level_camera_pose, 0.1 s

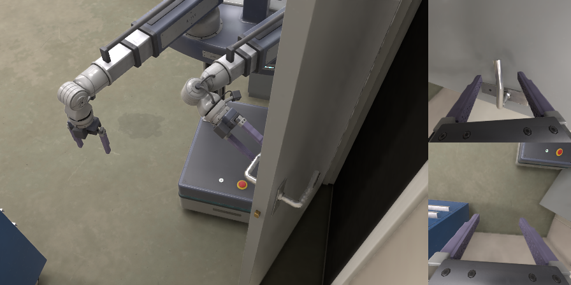R -369 1091 737, 0 100 0, 97 0 -24, 80. L 124 950 623, 73 41 -54, 38 -91 -17, 71. Camera 1974, 0 82 57, 100 0 0
R408773434500600500597500476080 L531738406573541446538409483071

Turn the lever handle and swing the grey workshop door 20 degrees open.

L525735411575536445535407486080
